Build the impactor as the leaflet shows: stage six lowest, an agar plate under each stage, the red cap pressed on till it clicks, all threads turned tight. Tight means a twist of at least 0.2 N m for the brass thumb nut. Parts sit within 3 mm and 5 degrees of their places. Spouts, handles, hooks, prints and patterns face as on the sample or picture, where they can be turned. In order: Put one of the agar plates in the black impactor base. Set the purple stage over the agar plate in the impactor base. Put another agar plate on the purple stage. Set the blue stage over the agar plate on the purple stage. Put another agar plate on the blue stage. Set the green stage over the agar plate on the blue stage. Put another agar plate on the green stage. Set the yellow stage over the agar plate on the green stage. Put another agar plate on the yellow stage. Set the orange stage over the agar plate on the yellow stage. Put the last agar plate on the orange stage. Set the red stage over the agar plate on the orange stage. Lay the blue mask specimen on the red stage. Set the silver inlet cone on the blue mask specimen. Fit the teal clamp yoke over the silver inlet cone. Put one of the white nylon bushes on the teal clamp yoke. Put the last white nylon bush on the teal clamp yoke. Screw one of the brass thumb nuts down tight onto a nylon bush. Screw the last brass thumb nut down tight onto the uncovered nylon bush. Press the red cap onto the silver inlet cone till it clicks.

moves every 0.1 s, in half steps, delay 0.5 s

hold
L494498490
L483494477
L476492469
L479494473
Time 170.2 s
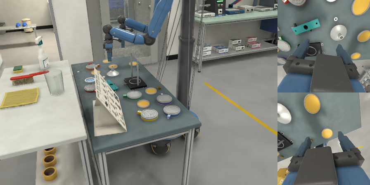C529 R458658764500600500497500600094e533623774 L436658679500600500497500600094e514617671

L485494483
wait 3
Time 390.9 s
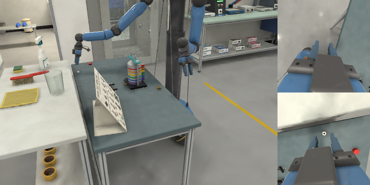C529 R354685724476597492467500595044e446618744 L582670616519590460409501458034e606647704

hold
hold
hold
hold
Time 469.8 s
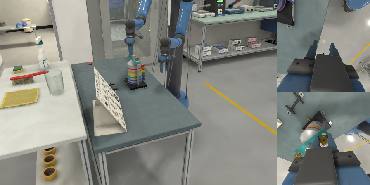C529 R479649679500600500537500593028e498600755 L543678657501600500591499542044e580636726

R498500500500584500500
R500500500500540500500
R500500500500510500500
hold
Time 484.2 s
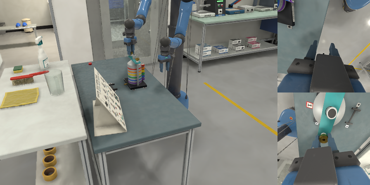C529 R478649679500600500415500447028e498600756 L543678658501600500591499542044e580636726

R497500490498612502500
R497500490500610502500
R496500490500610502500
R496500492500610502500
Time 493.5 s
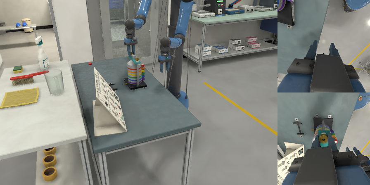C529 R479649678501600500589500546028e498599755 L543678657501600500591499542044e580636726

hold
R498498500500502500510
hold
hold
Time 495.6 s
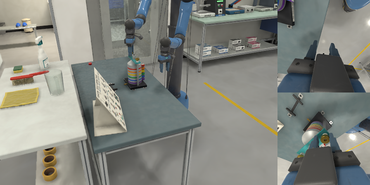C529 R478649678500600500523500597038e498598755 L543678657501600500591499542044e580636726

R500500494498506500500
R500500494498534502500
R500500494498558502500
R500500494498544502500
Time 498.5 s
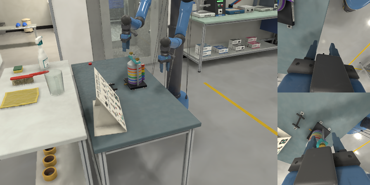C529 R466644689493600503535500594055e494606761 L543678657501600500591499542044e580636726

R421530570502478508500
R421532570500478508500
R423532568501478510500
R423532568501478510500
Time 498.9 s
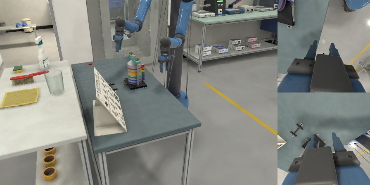C529 R449649704486599502518500598055e490616772 L543678657501600500591499542044e580636726

R423532568499480510500
R423534568499480510500
R425534568499478510500
R425536568499478510500
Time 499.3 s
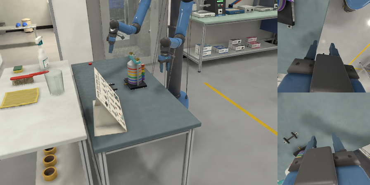C529 R431656720479598500501500600055e486624783 L543678657501600500591499542044e580636726

R425536568499478510500
R425538568498478508500
R425538566496476508500
R425540564497476510500
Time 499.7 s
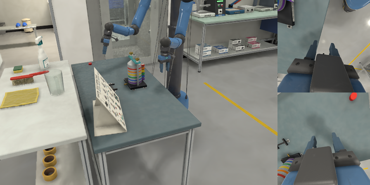C529 R414664735472596495485500599055e483629794 L543678657501600500591499542044e580636726

R427542564497476510500
R431546562495476510500
R437550555495474510500
R446552547495474510500
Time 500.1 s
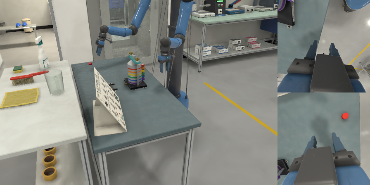C529 R397672750468594489468500595055e480631803 L543678657501600500591499542044e580636726

R463546530494480508500
R483536515496486506500
R494518504498492504500
R500504500
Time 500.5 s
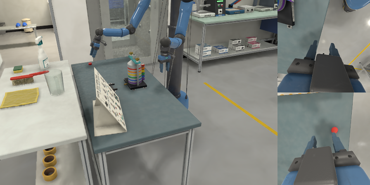C529 R381682764464591479451500587055e474631811 L543678657501600500591499542044e580636726

hold
hold
R502516498500500498487
R502532498
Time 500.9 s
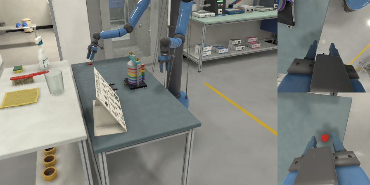C529 R373692771463588470437500578055e469629815 L543678657501600500591499542044e580636726

R500536498
R500530498
R500524500
R502520500
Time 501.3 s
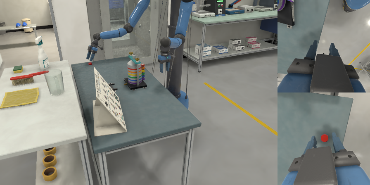C529 R372693771462587470437500577055e469629815 L543678657501600500591499542044e580636726

hold
R500502500
hold
R500498500500500500460
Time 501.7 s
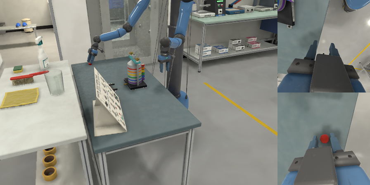C529 R373701771463588469437500577042e467627814 L543678657501600500591499542044e580636726

R500498500500500500460
R500500502500500500460
hold
R500498500500500500464
hold
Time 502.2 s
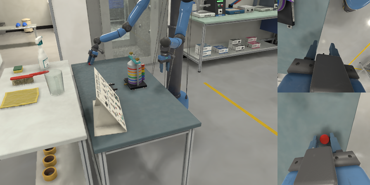C529 R373703771463588469437500577042e466626814 L543678657501600500591499542044e580636726

hold
hold
hold
hold
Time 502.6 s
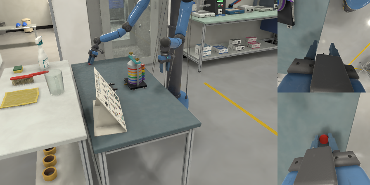C529 R373703771463588469437500577031e466626814 L543678657501600500591499542044e580636726

R502474498500498500500
R508446494
R527436473500496500500
R548436450500494500500
R561442433500494500500
R566448427500494500500
R568452426
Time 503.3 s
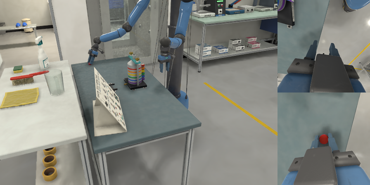C529 R373701771463588469436500577031e467627814 L543678657501600500591499542044e580636726

R566454427500496498500
R566456427
R566456427500496500500
R568456426
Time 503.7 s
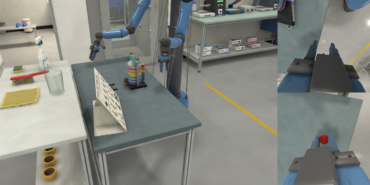C529 R382687761464588468434500575031e476632813 L543678657501600500591499542044e580636726

R570456426
R568458426500496498500
R568458424
R568458424498496500500
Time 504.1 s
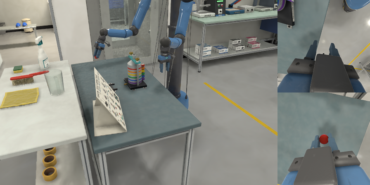C529 R397676745465588467432500573031e483634808 L543678657501600500591499542044e580636726

R568458426
R568458426500496500500
R568458426
R570458426500496500500
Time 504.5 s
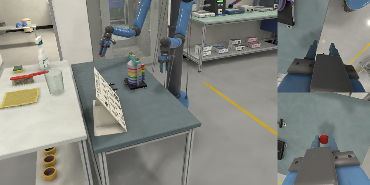C529 R412667728466588467430500571031e488634802 L543678657501600500591499542044e580636726

R572460426
R572460428500496498500
R572462428
R572462428500496500500
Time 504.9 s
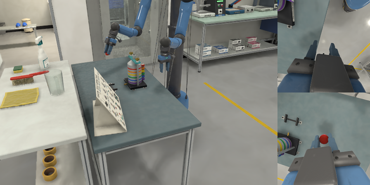C529 R427658712466588466428500570031e491632794 L543678657501600500591499542044e580636726

R574464428
R575466430498496500500
R575470432498494500500
R575474436
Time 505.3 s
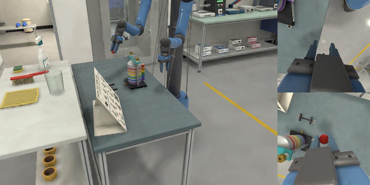C529 R445647694468588465426500568031e496625780 L543678657501600500591499542044e580636726

R575478438500496500500
R573484442500494498500
R565492449500492498500
R548508462500492500500
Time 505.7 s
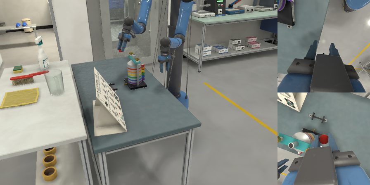C529 R460641680468588464425500566031e500620772 L543678657501600500591499542044e580636726

R531518476498492500500
R515514489498494500500
hold
hold
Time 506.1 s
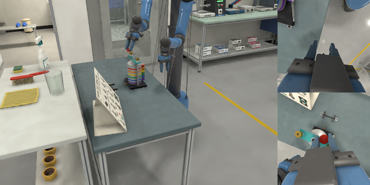C529 R476636666470588463423500563031e506611762 L543678657501600500591499542044e580636726

hold
hold
hold
R500510504
